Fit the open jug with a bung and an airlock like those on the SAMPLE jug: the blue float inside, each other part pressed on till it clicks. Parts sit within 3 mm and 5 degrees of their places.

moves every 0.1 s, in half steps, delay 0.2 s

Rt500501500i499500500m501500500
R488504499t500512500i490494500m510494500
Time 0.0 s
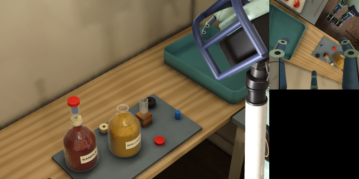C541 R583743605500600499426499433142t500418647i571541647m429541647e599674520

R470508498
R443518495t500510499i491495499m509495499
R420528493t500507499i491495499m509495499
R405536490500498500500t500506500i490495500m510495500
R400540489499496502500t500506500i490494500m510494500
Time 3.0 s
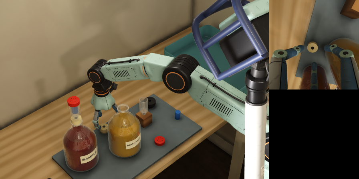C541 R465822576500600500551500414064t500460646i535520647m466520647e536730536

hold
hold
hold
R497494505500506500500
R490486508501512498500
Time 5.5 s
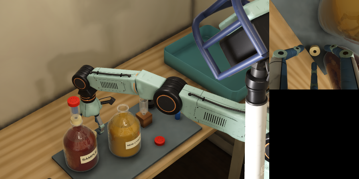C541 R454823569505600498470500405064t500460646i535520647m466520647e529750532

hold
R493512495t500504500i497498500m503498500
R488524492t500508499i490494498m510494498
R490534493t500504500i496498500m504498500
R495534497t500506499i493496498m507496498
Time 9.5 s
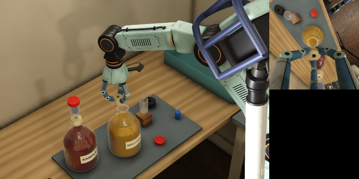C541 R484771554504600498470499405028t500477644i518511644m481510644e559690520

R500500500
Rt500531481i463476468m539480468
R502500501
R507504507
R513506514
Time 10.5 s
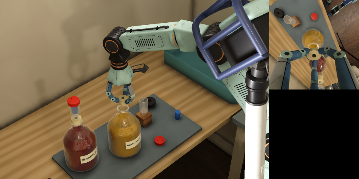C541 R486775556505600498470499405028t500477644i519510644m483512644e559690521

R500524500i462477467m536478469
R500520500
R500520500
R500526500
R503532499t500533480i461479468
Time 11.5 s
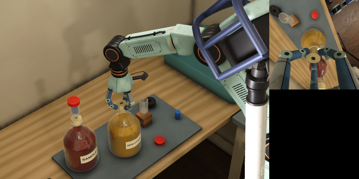C541 R486782556504600498470499405030t500477644i517511642m478513645e558691521

R503506499
R503496499
R503494499
Ri464479470m542476465
hold
hold
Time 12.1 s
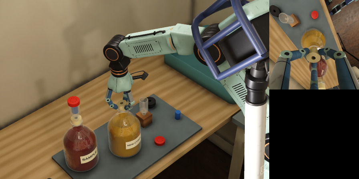C541 R486781556505600498470499405030t500477644i517511643m478513646e558691521

R503500499t500528484i468481475m538478471
R503502499t500521490i476485484m529483482
Rt500507497i491495496m511494496
Rt500499500i501500500m499500500
Rt500497500i502501500m498501500
Rt500497500i503502500m498502500
Ri502501500
hold
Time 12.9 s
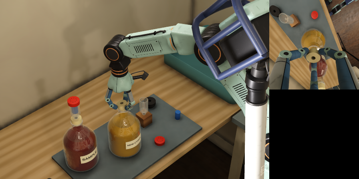C541 R486781556505600498470499405036t500474645i519512644m474514646e558691521

Rt500501500
Rt500501500
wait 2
Rt500492501i508505502m494503500
Rt500491501i510505502
Rt500491501i510505502
Rt500495501
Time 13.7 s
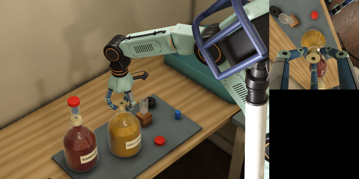C541 R486782556505600498470499405045t500469645i524515645m471517646e558691521

Ri504502501
hold
Rm499500500
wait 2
R497496501500500493500t500503499i496498499m504498499
R492492502497500486500t500510498i487492497m513493497
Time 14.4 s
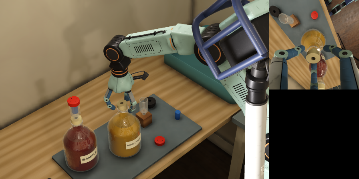C541 R486782556505600498470499405059t500462646i533519647m467519646e558691521

R490492500497500486500t500503499i496497499m504498499
R494494501499500487500t500516496i481489493m519489493
Rt500498502i504502502m496502502
R500500500
Rt500492502i509506503m492505503
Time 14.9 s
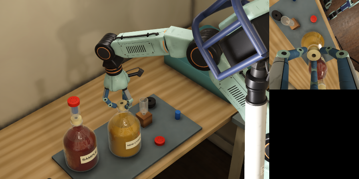C541 R485780556515599497470501405034t500474644i521512643m478512644e553696523

Rt500503501i498499501m502499501
Rt500505500i496498500m504498500
hold
Rt500506500i495497500m505497500
Rm505498500
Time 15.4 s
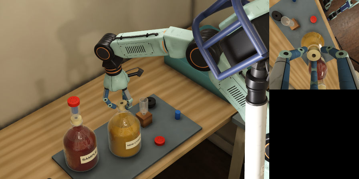C541 R485780556515599497470501405040t500472647i524514647m475514647e552697523

Rt500505498i494496498m506497498
Rt500515493i482490491m519489490
Rt500519491i477487487m524486486
Rt500517492i480489489m521487488
hold
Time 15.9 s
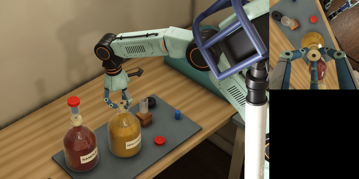C541 R485780556515599497470501405032t500476646i520511646m479512646e552697523

hold
R501496498502500504500m521487488
R503492499502500508500
R506488499503500514500t500519491i478488487m523486486
R506484499504500515500t500521490i475486485m526484484
R506482499504500515500t500523488i473484482m529482481
R506486499503500514500t500518492i479488488m523486487
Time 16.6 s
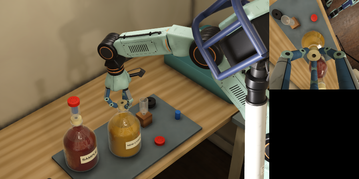C541 R486778556508600498470501405031t500476646i520512646m479512646e558691521

R503492499502500508500i480488489m522487488
Rt500517492i480488488
Rm522486487
hold
hold
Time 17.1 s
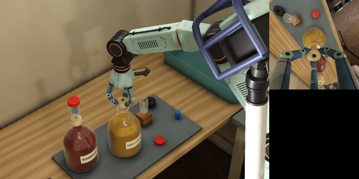C541 R486776556500600500470500405031t500476646i520512645m479512646e561688520

Rt500518492i479488488m523486487
R500504500
R500510500
R500516500
R502516501
R500516500
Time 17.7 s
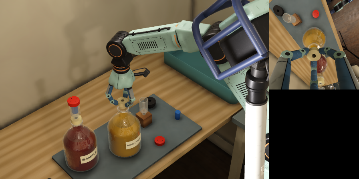C541 R486778556500600500470500405031t500476646i519511645m479512646e561688520

R500518500
R500520500t500521490i476486485m526484484
R500522500t500524488i473484483m529482481
R500526500t500527485i470482479m533481477
R500524500t500528485i469482479m533480477
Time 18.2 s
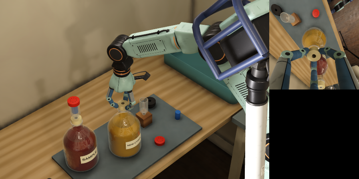C541 R486781556500600500470500405031t500476646i519511645m479512645e560689520

Rt500528484i468481476m534481476
Rt500529484i466480475m535480474
Ri466480474m536479473
R500514500t500530483i465479473m537478472
R500504500
R500494500
R500494500m537479472
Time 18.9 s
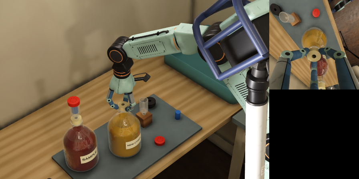C541 R486782556500600500470500405030t500477645i519511645m479512645e560689520

Rt500527485i468481476m535480475
Rt500528485
Rt500529484i466480474m536479473
Rt500527486i468481477m534480476
R500498500t500521490i474485484m527484483
R500500500t500514494i483490491m519489491
Rt500505498i494496497m507496497
Rt500499500i501500500m499500500
Rt500497500i502501500m498501500
Rt500496500i503502500m496502500
R500502500t500494500i506503500m495503500
Ri506503500
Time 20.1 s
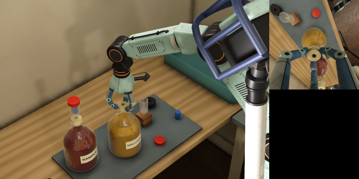C541 R486782556500600500470500405036t500473646i522513646m476513646e560689520

Rt500497501i504502501
Ri502501501
hold
hold
R501484503t500496500i503502500m497502500
R503468509
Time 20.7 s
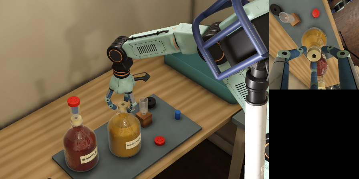C541 R486782556500600500470500405048t500468647i528516647m472516646e560689520

R514472536
R526488564
R536514581i501500500
R545538587
R549556580
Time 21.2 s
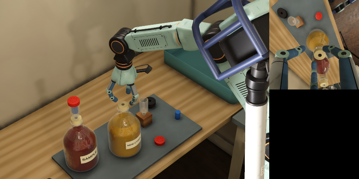C541 R490777566500600500470500405055t500464647i531518647m469518646e562690525

R548564572
R544566562
R538560551
R528546537
R520530524
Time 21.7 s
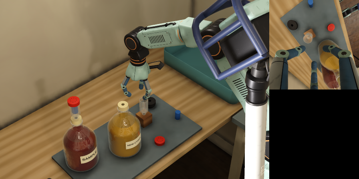C541 R501791584500600499470499405056t500464647i531518647m469518646e563694533

R510514510
R503504502
hold
hold
R498512499
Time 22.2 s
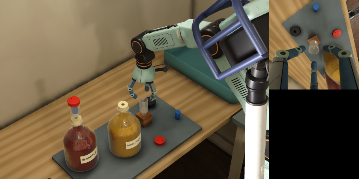C541 R506799590500600500470500405056t500464647i531518647m469518646e563697537

R498528499t500501500i499500500
R497540501t500505499i494497499m505497499
R499548502t500503500i497499500m503498500
R500546500t500510497i488493496m512493497
R500538500t500502501i499499501m502499501
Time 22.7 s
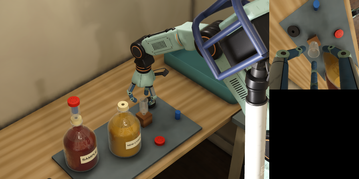C541 R505807590500600500470500405049t500467646i528516646m472516646e561700539

R500528500t500508498i491494497m509495497
R500516500t500497502i504502502m497502502
R500508500t500498501
Rt500496501m495503502
hold
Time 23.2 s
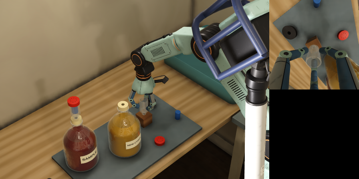C541 R505813590500600500470500405040t500471647i524514646m476514646e559703541

Rt500505500i496498500m504497500
Rt500505500m504497500
Rt500505500i495498500m504497500
Rt500505500i496498500m505498500
Rt500504499i495497498m505497498
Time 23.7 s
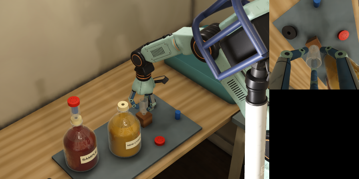C541 R505814590500600500470500405035t500475647i522513647m477513647e559703541

Rt500518492i478487488m522487488
Rt500529483i465480474m535480474
Rt500529483i465480474m535480474
Rt500527485i467481476m534482476
hold
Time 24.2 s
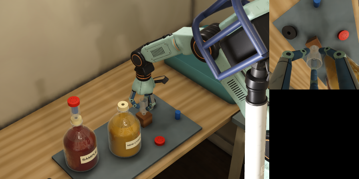C541 R505814590500600500470500405028t500479645i519512645m480511646e559703541

Rm534481475
R500496500
R500482500
R499462497
R496438492
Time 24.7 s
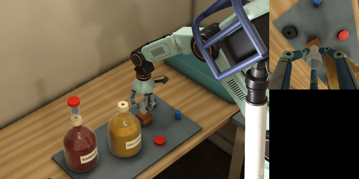C541 R505812590500600500470500405028t500479645i520512645m480511646e560702540

R491418482
R481412468
R473416455
R470418448497500501500
R469418447
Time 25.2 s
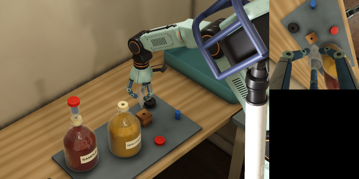C541 R503793584500600500470500405028t500479645i520512645m480511646e563695534

R470416448
R472418449
R469420450t500526485i467481476m535482475
R469424450
R469436447497500501500
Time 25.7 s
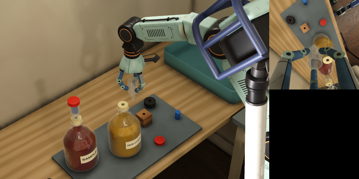C541 R494769569499600500469500405028t500479645i520512645m480511646e566687523

R469458447i466481475
R475482459t500527485m536481474
R482498473i465480474m536481473
R490504486
hold
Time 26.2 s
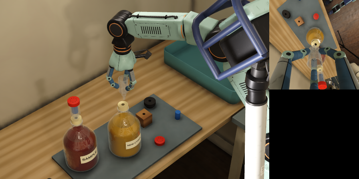C541 R487759557499600499469499405028t500479645i520512645m480511646e565686519

R500500500
hold
R500502500
R502514501
R502528501499500502500
R500532500
